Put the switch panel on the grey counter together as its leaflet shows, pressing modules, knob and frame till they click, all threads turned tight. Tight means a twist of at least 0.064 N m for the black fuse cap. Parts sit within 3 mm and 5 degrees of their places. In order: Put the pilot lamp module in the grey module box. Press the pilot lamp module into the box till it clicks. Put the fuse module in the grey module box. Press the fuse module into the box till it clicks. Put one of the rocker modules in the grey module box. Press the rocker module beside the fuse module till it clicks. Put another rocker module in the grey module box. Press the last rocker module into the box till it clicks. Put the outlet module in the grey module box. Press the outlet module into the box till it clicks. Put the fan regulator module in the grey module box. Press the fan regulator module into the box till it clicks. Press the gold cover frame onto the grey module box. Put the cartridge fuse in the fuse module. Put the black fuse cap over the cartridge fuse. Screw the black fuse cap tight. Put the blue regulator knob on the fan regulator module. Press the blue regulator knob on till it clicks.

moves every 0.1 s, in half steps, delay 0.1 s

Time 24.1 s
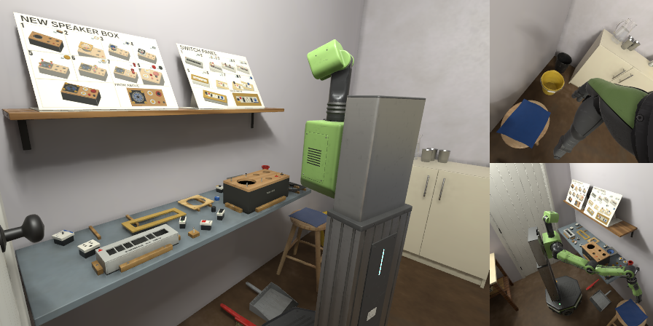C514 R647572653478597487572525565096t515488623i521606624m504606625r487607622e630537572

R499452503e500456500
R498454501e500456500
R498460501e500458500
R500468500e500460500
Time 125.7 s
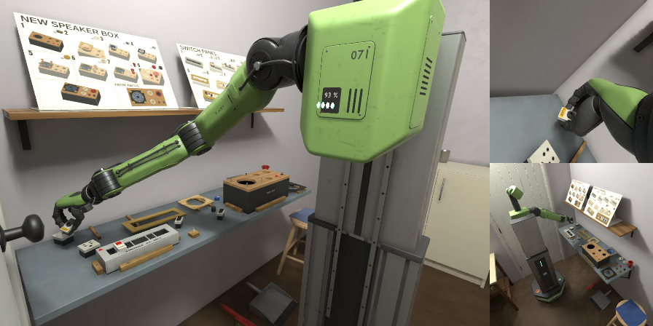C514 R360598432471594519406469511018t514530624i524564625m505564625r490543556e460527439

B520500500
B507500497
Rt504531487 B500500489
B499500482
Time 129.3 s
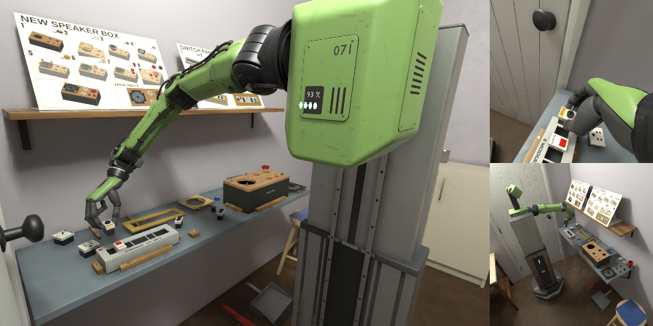C514 R400590426522595478430500429018t516531624i525564625m506564625r490543556e454493452

R502500499
hold
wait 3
R502498499500498500500
R502498499501496502500
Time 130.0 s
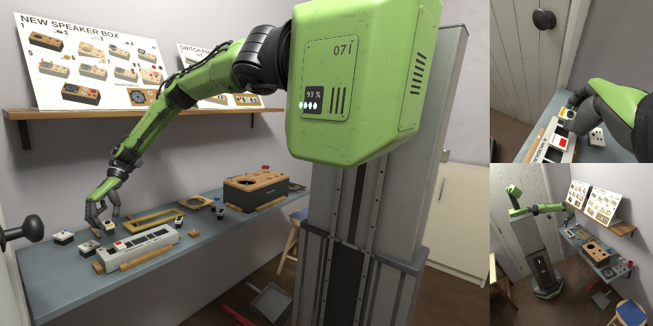C514 R400590426523595479430500428018t516531624i525564625m506564625r490543556e454493452

hold
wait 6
R500502500
R500516500e501518502
R500534500e501536502
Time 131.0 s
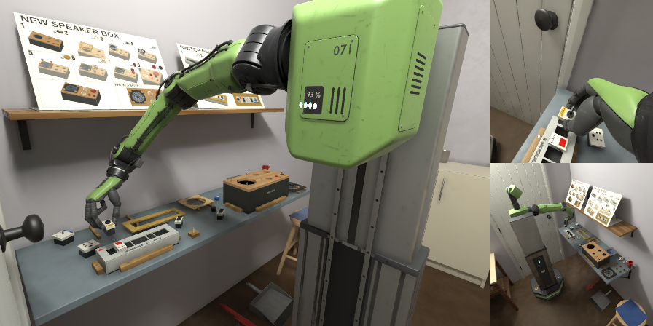C514 R400590426522595479431500428018t516531624i525564625m506564625r490543556e454494452

R500548500e503548501
R497552499e504548503
R499548498e503546501
R500540500i497485495m499486494e500544500
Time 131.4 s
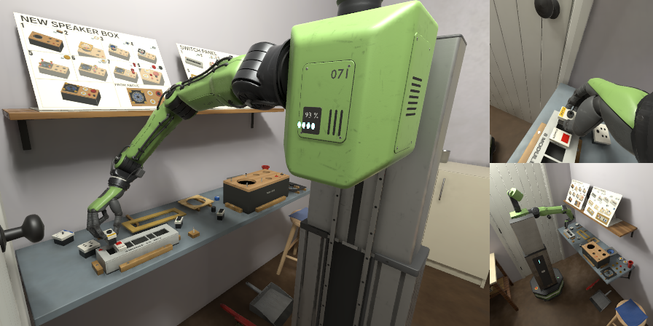C514 R401601426521595479431500428018t516531624i525564625m506564625r490543556e454504452

R500524500e499528498
hold
R500498500
hold
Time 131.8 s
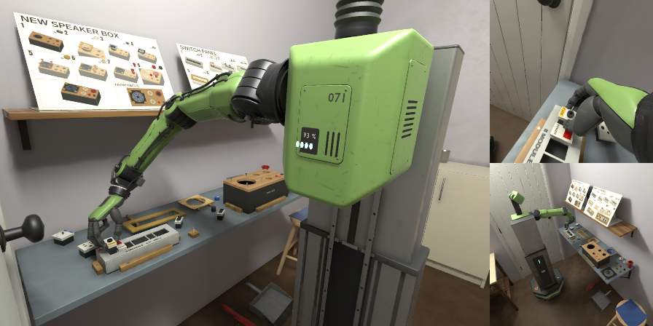C514 R400605426522595479431500427018t516531624i524565625m506564625r490543556e453508452

hold
hold
R500504500
R502512499e501514502
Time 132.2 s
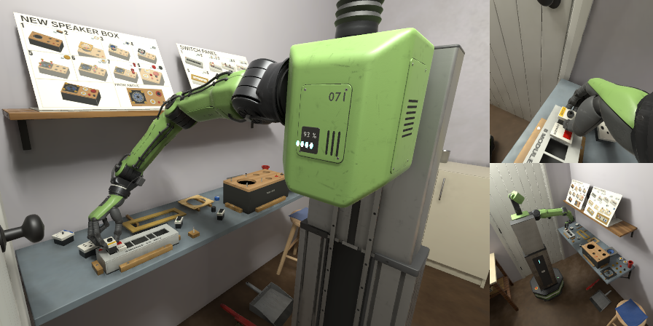C514 R400605426522595479431500427018t516531624i524565625m506564625r490543556e453508452

R502518499e501520502
R500514500e500518500
Rt503530487m499485493
R500508500
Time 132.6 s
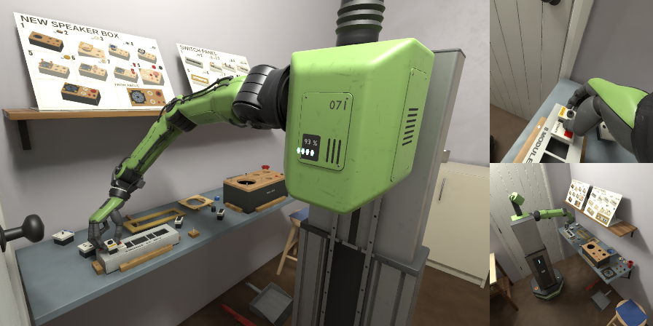C514 R401607426522595479431500427018t516531624i524565625m506564625r490543556e453510452

Rt503531486i498484494
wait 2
Rt501517495i499491498m500492497
Rt500500501i499500500m500499500
Rt500499500i500501500m500501500
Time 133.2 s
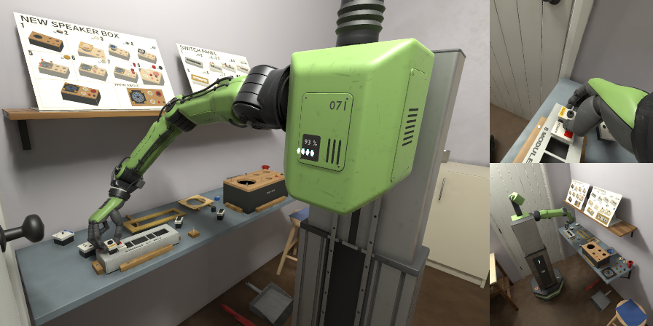C514 R400607426522595480431501427019t516531624i524565625m506564625r490543556e453510452

Rt500497500i500502500m500502500
Rt499496500i500503500m500503500
Rt499496500
hold
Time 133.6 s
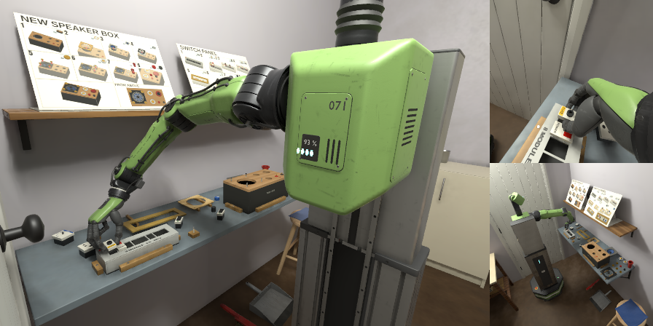C514 R400607426522595480431501427023t518529623i524568626m506567626r490543556e453510452

Rt498495501i500499500
R500498500497498499500t498494501m500500499
R498486501495496496500
R496474502494494492500t498495501
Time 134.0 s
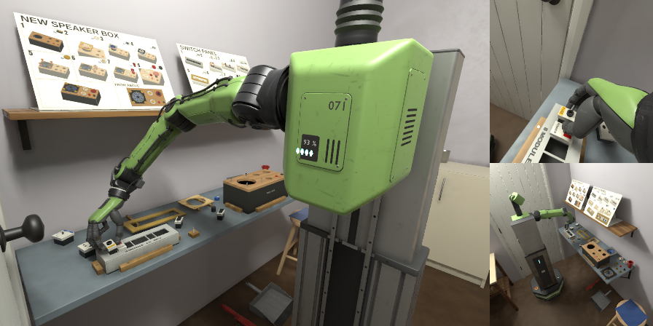C514 R400606426524595479432501426029t516524624i524568626m506568625r490543556e453510451

R496470500495494491500t500501500
R497476499496496493500t500501500r500498504
R500488500i500501499r500499505
Ri500501500r500499505
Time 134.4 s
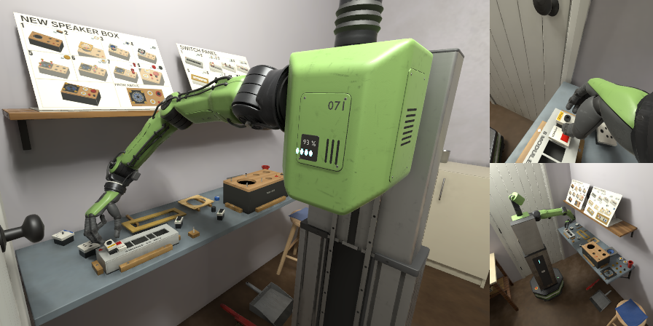C514 R400601426529593477435502424029t516524624i524568625m506568625r490541559e451508450

Rr500499506
Rr500499505
Rt499500501
hold
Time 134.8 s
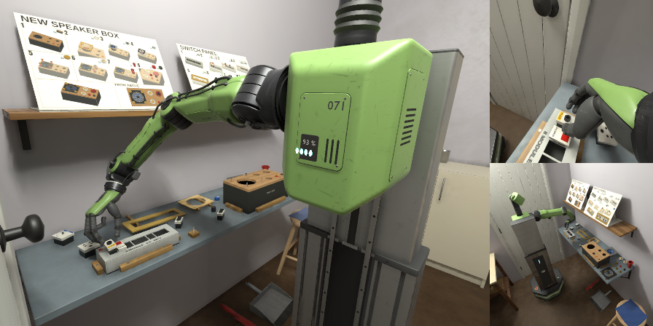C514 R400601427529593477435502424029t515524624i524569626m506568625r490540565e451508450

Rr500500501
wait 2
Rt505502500i500504500m501501501
Rt528514497i502523500m501514504r500499507
Rt547534485i502546493m500540503r498508533
Rt545551469i502562475m499568487r495550553
